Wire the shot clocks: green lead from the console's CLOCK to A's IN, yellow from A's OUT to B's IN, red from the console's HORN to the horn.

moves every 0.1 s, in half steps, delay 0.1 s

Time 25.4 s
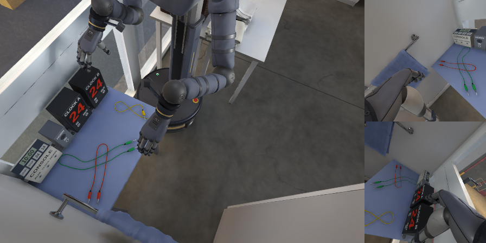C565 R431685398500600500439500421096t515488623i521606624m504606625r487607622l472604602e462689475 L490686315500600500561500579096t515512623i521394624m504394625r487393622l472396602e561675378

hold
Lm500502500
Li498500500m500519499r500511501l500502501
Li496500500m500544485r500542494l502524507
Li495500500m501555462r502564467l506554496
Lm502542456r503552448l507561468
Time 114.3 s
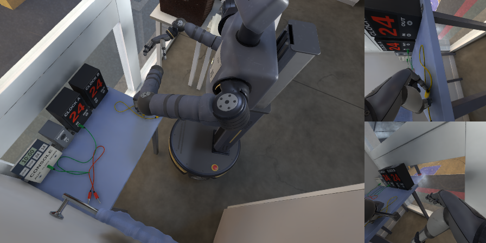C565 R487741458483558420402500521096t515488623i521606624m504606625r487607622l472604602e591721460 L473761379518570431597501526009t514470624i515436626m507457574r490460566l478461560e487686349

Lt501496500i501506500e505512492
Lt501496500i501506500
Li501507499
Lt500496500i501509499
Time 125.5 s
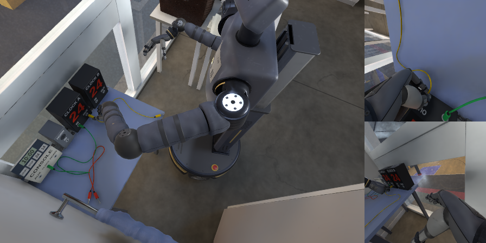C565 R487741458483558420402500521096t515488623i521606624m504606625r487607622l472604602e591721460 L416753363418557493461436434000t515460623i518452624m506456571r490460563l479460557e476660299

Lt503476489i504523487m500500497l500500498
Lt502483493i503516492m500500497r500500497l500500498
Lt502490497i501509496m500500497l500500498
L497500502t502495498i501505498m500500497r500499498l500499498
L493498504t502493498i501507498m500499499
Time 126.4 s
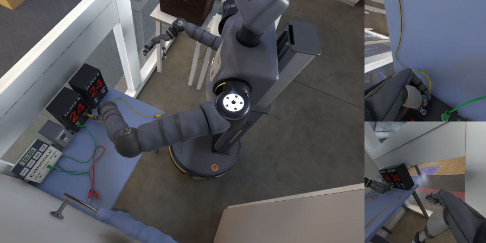C565 R487741458483558420402500521096t515488623i521606624m504606625r487607622l472604602e591721460 L415753363418557492461436434000t514461624i517452625m506456566r490459559l479459553e476660300

L471498511t503487495i502512495
L473496510t502485495i501512495
L471494511t502483494i502514493
R497504502 L474494511t503482494i503515493
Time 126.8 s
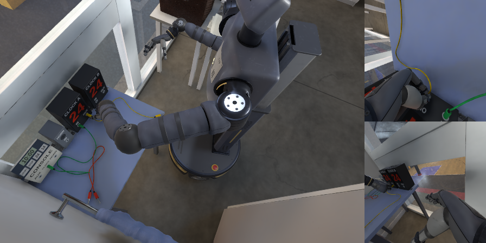C565 R487740458482558420402500521096t515488623i521606624m504606625r487607622l472604602e591721460 L413753364419558492461436434000t514462624i517453624m506456567r490458560l478459554e475660303

L484494508t503480493i503516492
L500494507t504480493i503519491m500500499
L500494507t504479492i503520490r499500499
R498500501 L497496507t505478491i504521489l500500499
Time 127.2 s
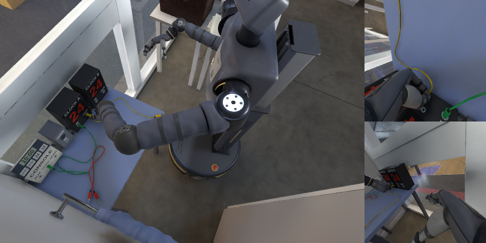C565 R487741458483558420402500521096t515488623i521606624m504606625r487607622l472604602e591721460 L413754364418557492461436434000t513461624i518451625m506456567r490458560l478459554e475660302

Lt505477491i504522489m500500499
Lt505476490i504523488r500500499
L498494508
Lt504484494i502514493m500500501r500500501l501500501
Lt503500499i499494500m500500505r500501505l500500503
Lt502512500i497483501m500501507r500501504l500500504
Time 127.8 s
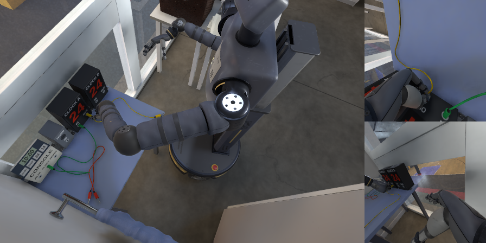C565 R487741458483558420402500521096t515488623i521606624m504606625r487607622l472604602e591721460 L413753364418557492461436434000t513461624i519451625m506456566r490458559l478459553e476660302

Lt501514501i495481501m500500506
L500498504t500513501i496483500m500500504r500500502
Lt500505501i499494500r500500502l500500501
Lt500501500i499500500r500500502
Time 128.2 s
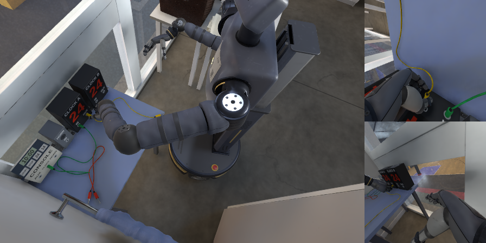C565 R487741458483558420402500521096t515488623i521606624m504606625r487607622l472604602e591721460 L412753365418557493461436434015t515474624i515431625m506457574r490459563l478459557e475660302

Li500502500r500500502
Ll501501501
hold
L504496500
L509492499l500501501
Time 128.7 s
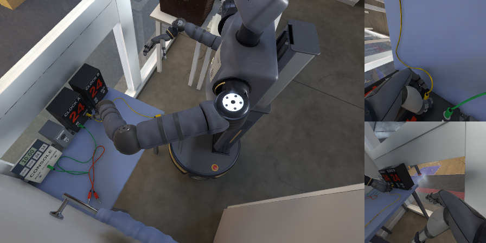C565 R487741458483558420402500521096t515488623i521606624m504606625r487607622l472604602e591721460 L413753365418557493461436434015t515474624i515432625m506457574r490459566l479460559e475660302

L515484502501498497500
L523478502500496496500
L530470503499492491500e497472495
L537466503499486487500
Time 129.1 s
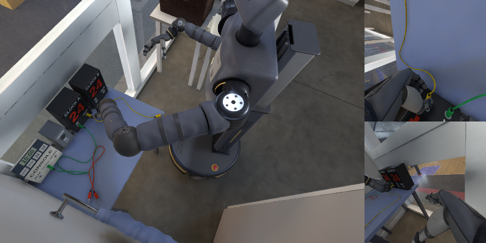C565 R487741458483558420402500521096t515488623i521606624m504606625r487607622l472604602e591721460 L417749365420559491461437433015t515474624i515432625m506457574r490459566l478461559e476656299

L539466502498480482500l501500500
L540470501498478478500
L540470501498476473500
L544474503499474472500
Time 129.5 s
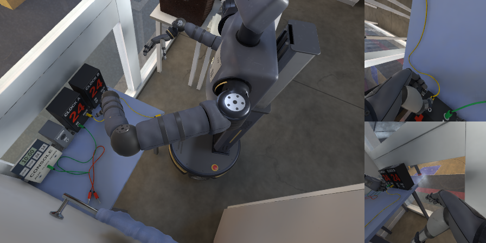C565 R487741458483558420402500521096t515488623i521606624m504606625r487607622l472604602e591721460 L425743365429568481462441429015t515474624i515432625m506457574r490459566l479461559e475651299

L545478505501474471500
L544486503502472473500
L545492505502472473500
L548496505504474472500
